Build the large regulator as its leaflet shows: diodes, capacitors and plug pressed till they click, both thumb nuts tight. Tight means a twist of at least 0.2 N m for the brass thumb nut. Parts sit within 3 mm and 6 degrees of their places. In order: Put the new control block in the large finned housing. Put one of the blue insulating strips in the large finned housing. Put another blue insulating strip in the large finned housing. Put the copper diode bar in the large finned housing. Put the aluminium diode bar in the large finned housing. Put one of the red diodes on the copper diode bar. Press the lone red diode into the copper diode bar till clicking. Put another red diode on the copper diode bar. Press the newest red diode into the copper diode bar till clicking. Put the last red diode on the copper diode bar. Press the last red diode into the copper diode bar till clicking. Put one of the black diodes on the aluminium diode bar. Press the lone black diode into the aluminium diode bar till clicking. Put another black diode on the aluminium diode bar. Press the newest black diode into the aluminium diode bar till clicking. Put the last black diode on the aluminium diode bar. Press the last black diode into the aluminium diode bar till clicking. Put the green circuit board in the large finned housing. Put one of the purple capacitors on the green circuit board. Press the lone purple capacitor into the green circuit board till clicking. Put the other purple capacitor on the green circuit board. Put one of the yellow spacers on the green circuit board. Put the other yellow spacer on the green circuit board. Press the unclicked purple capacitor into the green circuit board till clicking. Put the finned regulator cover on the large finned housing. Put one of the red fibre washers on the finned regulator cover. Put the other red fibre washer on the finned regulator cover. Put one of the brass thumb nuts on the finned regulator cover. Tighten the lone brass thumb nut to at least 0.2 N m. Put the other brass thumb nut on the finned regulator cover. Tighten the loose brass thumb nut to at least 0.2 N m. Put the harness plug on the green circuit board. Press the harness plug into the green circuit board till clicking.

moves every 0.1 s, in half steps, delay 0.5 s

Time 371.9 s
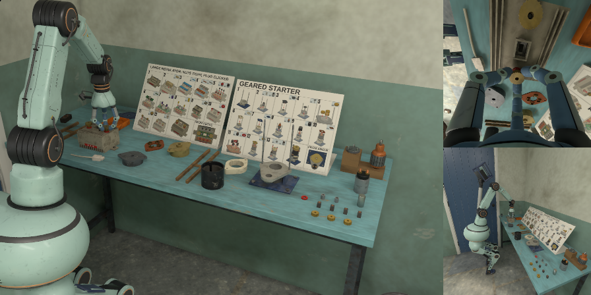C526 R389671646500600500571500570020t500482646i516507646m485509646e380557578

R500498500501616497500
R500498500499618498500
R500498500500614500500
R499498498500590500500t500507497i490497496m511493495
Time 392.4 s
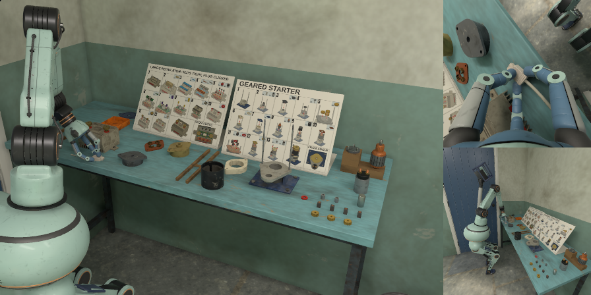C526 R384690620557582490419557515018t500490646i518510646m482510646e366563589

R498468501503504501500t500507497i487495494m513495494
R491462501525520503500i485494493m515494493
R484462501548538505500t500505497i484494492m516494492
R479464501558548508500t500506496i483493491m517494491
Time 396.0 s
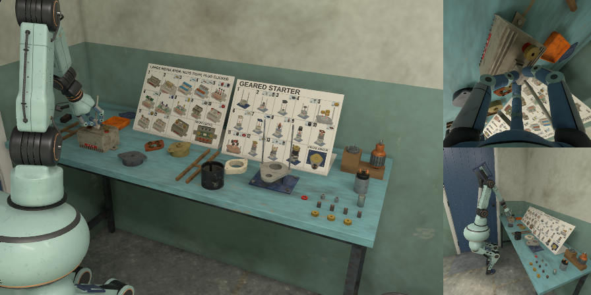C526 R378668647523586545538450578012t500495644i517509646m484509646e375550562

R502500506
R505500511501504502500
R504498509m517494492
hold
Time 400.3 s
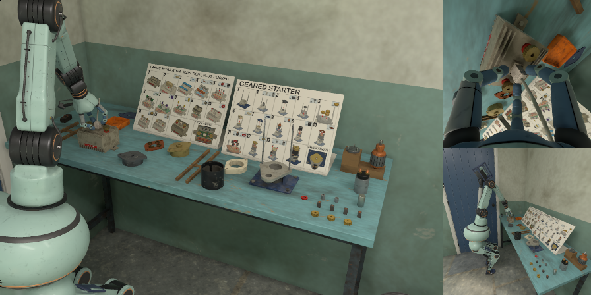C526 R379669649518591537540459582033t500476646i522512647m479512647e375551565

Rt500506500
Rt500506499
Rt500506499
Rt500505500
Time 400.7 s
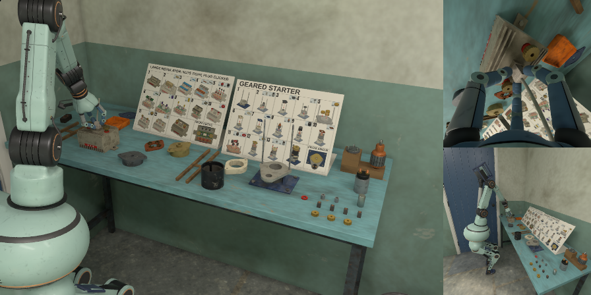C526 R379669649518591537540459582024t500482647i518510647m482510648e375551565

Rt500501500i498499499m502499499
Rt500507495i486493493m513492493
Rt500516489i475486485m524486485
Rt500523483i468482477m531482477
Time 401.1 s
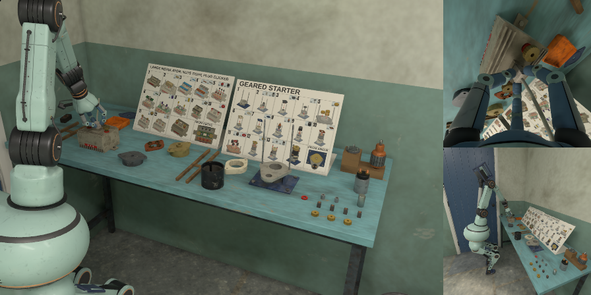C526 R379669649518591537540459582019t500490647i519510647m482510647e375551565

Rt500521485i470484479m530484479
Rm530485479
R497498499i470485479
R497500499m530486479
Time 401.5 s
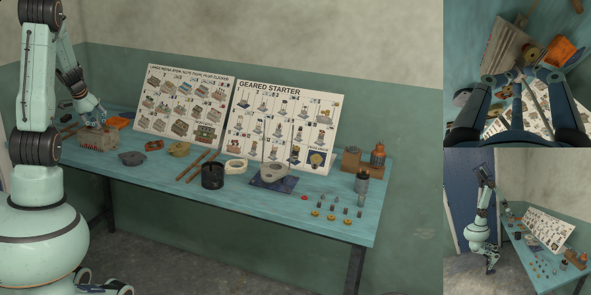C526 R379669649518591537540459582016t500493646i518510647m483510646e375551565

R499508498
R499514498
R499520498498500501500
R500524500t500518488
R500528500
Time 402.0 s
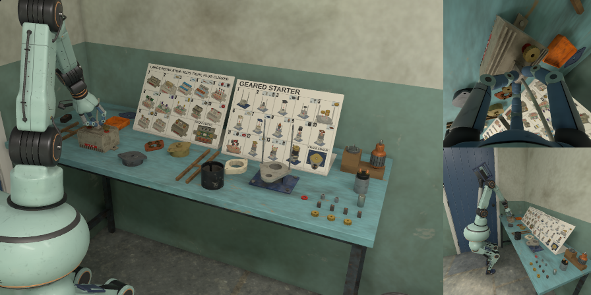C526 R379669649518591537540459582012t500495644i517508646m484508645e375551565

R500524500t500519487i470484479m529483480
R499524498
R498522501
R502518506
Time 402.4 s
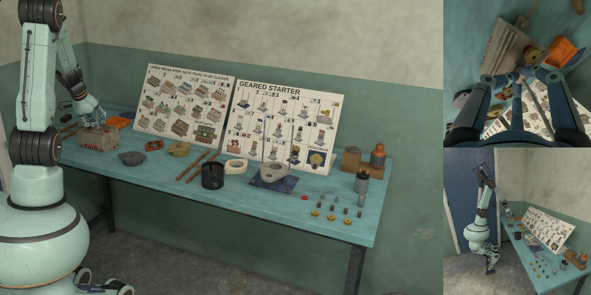C526 R378670649518591537540459582011t500496643i517509646m485509645e375551566

R503518508
R502518506
hold
R500518504
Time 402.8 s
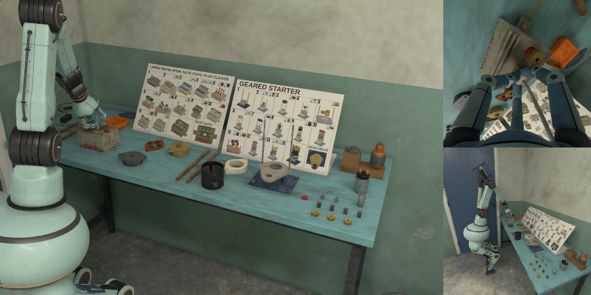C526 R378672648518591538540458582011t500498643i516509645m484509645e375551567

hold
hold
R500510504
R500504504
R500496504
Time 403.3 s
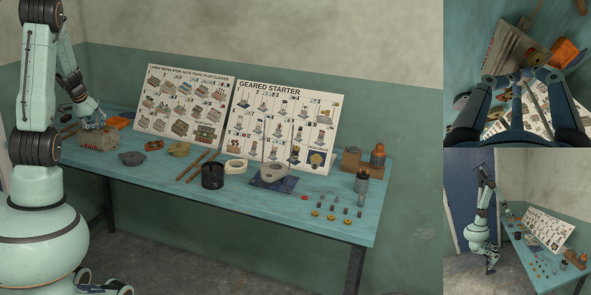C526 R378672648518591538540458582009t500499642i516509645m484509645e375551567

R500490504
hold
hold
hold
R500504500
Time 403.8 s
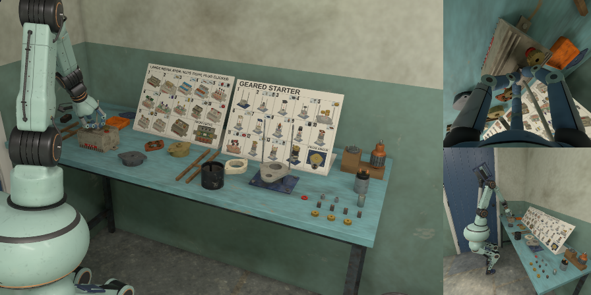C526 R378672648518591537540459582010t500498643i516508645m484508645e375551567

R500512500
R498512501
Rt500514491i477488486m523488486
R501506502t500505497i492496496m508495496
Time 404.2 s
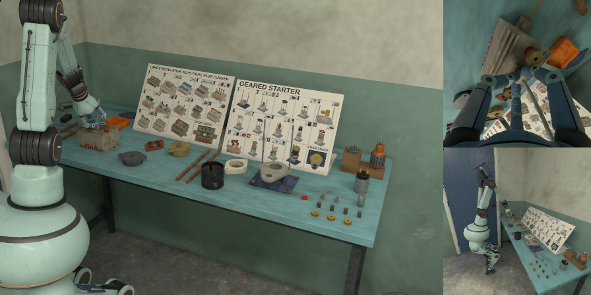C526 R378671649518592536540460582010t500497643i516507645m484507646e375551567

R501502502t500499500i501500500m499500500
R501500502t500497500i502501500m498501500
R501498502t500495500i504502500m496502500
Rt500481501i509506500m491506500
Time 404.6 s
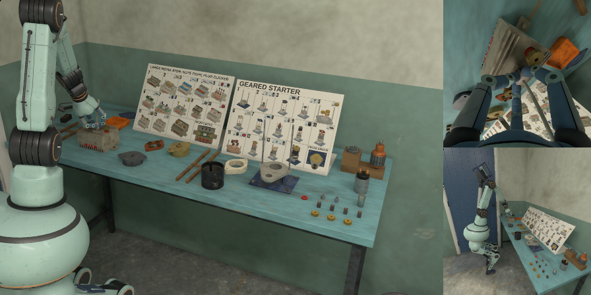C526 R378672649518591537540459582010t500498643i516508645m484508646e375551567

Rt500477502i509507500m491507500
Rt500482503i503504501m497504501
Rt500494502i500501501m500501501
hold
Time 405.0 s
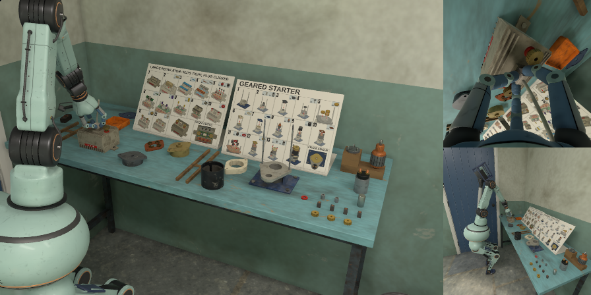C526 R378671649518591537540459582015t500495643i519509646m481509646e375551567

Rt500498502
R498500497i499499500
R494490490t500497502i498499500
R489478479t500496502m502499500
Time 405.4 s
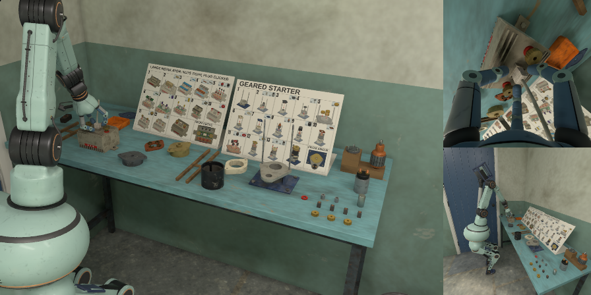C526 R378671649518591537540459582038t500476645i525514646m475514646e375551567

R483470466t500497501
R480466458t500500499
R481456462t500501499
R485444469
R489430479
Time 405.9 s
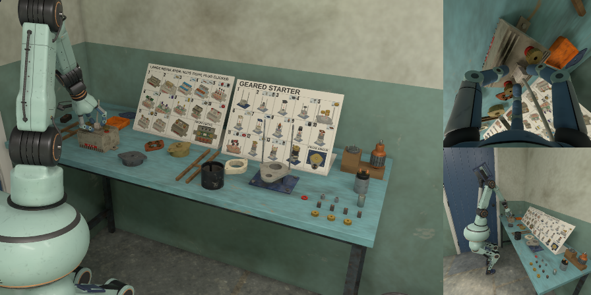C526 R378669647518591536540459582037t500475647i523513646m476514647e375551565

R493426485
R496450493
hold
hold
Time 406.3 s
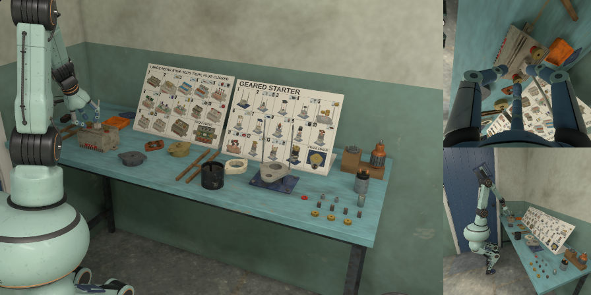C526 R374661639518591537540459582036t500474647i522513646m478513647e376547554

hold
hold
hold
hold
